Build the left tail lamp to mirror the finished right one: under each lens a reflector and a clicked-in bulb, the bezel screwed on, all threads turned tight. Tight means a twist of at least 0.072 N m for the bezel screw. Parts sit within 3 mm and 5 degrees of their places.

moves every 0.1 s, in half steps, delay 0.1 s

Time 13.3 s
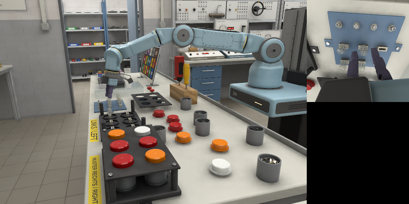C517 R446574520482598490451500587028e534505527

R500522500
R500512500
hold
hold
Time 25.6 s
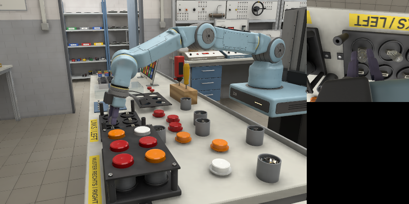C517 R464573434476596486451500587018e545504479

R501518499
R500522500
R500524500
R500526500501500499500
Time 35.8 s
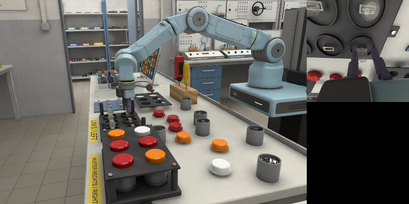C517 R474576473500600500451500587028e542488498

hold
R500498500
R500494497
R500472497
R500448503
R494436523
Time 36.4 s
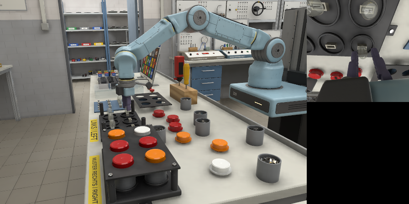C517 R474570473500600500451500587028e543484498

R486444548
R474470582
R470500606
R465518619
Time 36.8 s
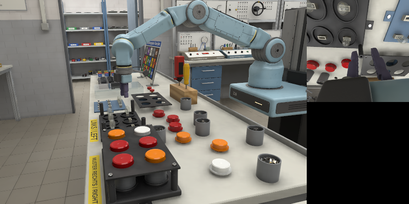C517 R469563490500600500451500587028e542482507

R465522619
R466522616
R467522612
R474518588
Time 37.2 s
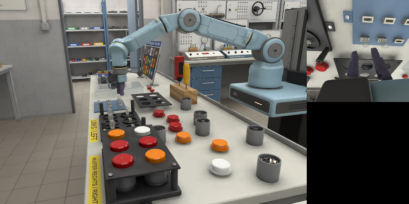C517 R461568515500600500451500587028e538490521

R481512561
R491506531
hold
hold
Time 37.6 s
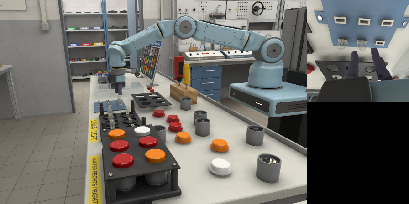C517 R459569523500600500451500587028e536494525

hold
R500516500
R500530500
R497538500
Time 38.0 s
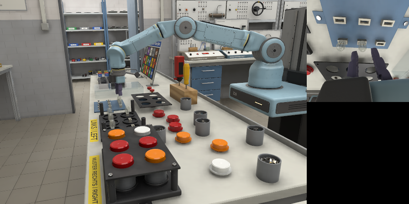C517 R459573523500600500451500587028e536496525

R499532501
R500524500
R500510500
hold
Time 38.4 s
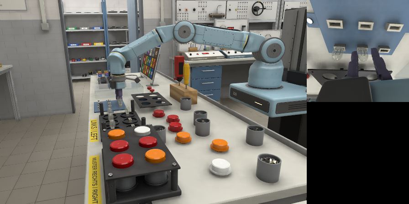C517 R458578523500600500451500587028e535499525

R500500500
hold
hold
R500502500501500499483
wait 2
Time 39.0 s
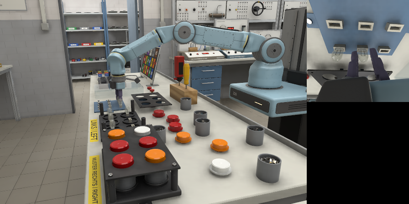C517 R458578523500600501451500587020e535499525

hold
hold
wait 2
R501488499
R501470496
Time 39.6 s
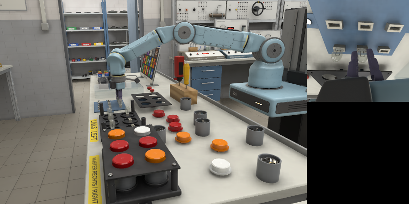C517 R458578523500600501451499587019e535500525

R506442480
R510424459
R519436431
R527460405
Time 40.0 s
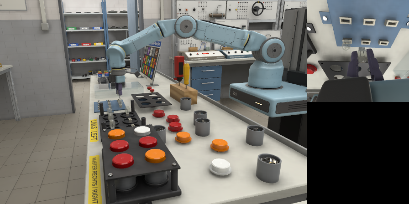C517 R460565517500600501451499587019e538489520

R530480388
R530492386
R532498384
R532498384
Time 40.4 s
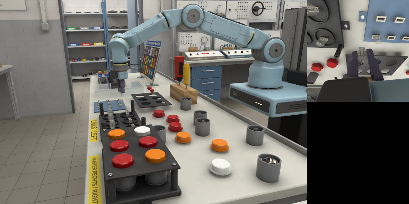C517 R467562493500600501451499587019e542482507

R532500387
R532504387
R530514391
R529526398
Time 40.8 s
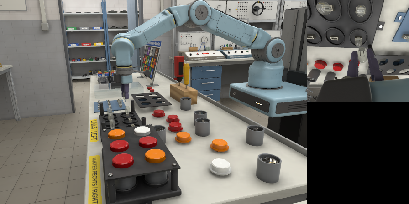C517 R473561472500600501451499587019e545482496

R519538431
R510540465
R503526489
R500508497
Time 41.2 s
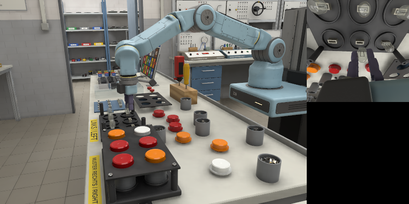C517 R478569456501600501451499587019e546488487

hold
hold
R500510500
R501520501
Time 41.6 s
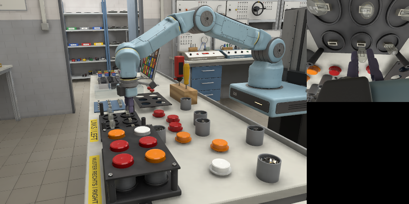C517 R478570456500600501451500587019e546488487

R501522501
R500516500
R500516500
R500518500
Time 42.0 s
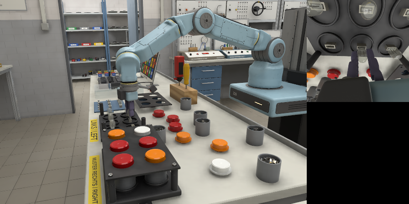C517 R478574456501600501451500587019e545490487

R500520500
R500522500
R500524500500500500500
R500520500
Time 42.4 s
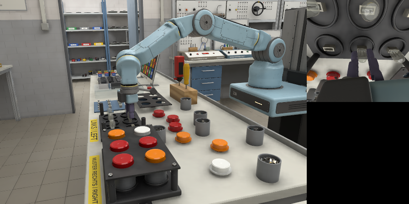C517 R478576456500600501451499587019e545491486

R500512500
R500504500
R500502500
hold
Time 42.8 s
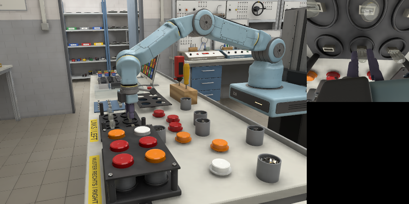C517 R478576456500600501451500587018e545491487

hold
R500502500500500500510
R500502500500500500509
hold
hold
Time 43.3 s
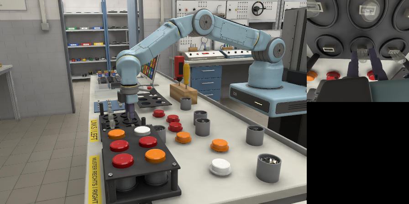C517 R478576456500600500451500587028e545491487

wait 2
R501498499
R501494499
R501472499
R499450504
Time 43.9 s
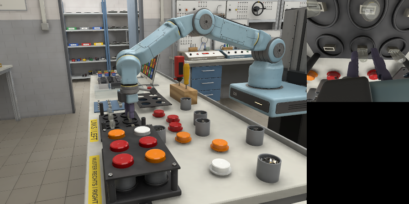C517 R478575456500600501451500587028e545491487

R493436527
R483442556
R473470592
R466500616
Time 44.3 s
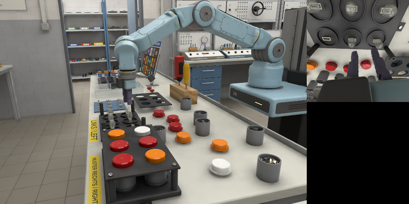C517 R475563464500600501451499587028e546483491

R463516627
R464522629
R464522626
R465522621
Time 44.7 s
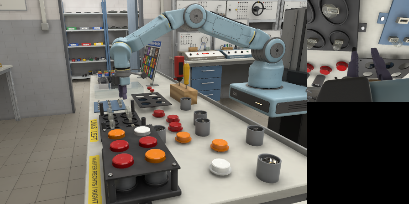C517 R466567495500600500451500587028e540486509

R473518597
R478512569
R489506534
R497502511
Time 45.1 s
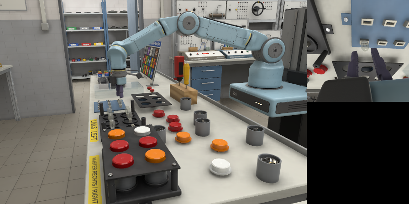C517 R462570510500600500451500587028e538490517

hold
hold
R500514500
R500528500
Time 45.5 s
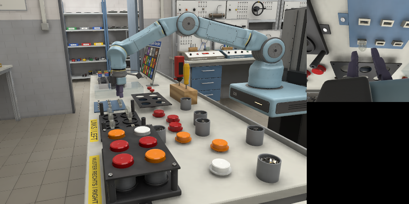C517 R461570511500600500451500587028e538491518

R499536501
R499532501
R500524500
R500512500
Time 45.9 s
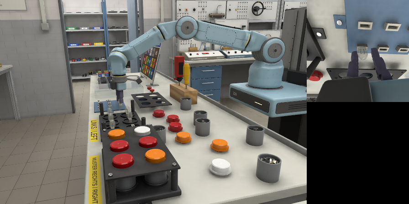C517 R461577511500600500451500587028e536495518

R500502500
hold
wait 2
R500502500500500500483
hold
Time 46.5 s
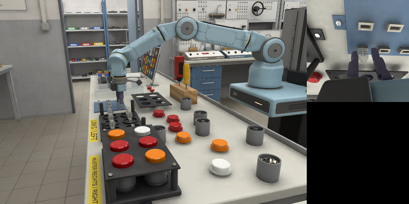C517 R461578511500600500451500587026e536496518

hold
hold
hold
hold
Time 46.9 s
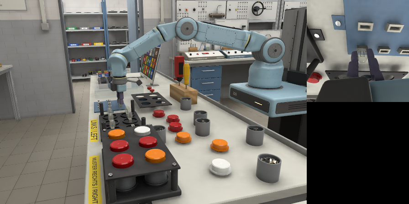C517 R461578511500600500451500587019e536496518

R500486500
R500472497
R504458487
R509454475
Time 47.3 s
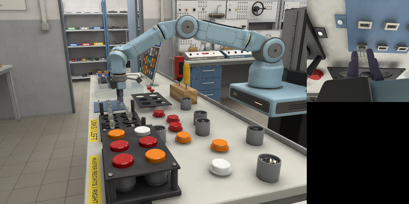C517 R461574510500600500451500587018e537494518

R510458459
R514470446
R519478425
R526482407e514478458
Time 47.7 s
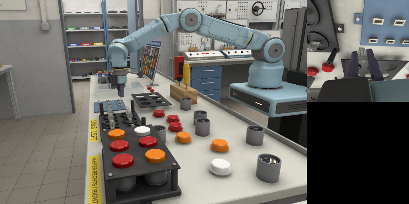C517 R464566501500600500451500587018e539487513

R530486391
R532492387
R532492381
R532492384
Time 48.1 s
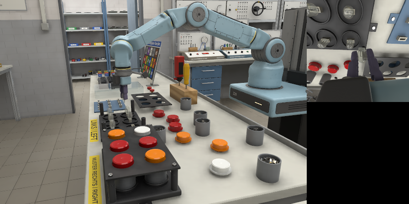C517 R471563477500600501451499587018e543483502

R532494381
R533498383
R532508387
R529520395
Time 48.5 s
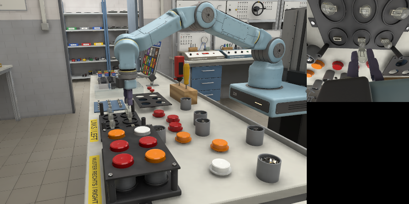C517 R478562452500600501451499587018e547485488

R519534428
R510540462
R503526489
R500508497499500501500
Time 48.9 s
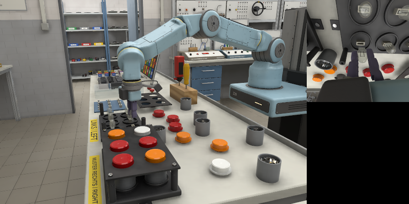C517 R482570439500600501451500587018e548493478

hold
R500500500
R500502500
R501510501
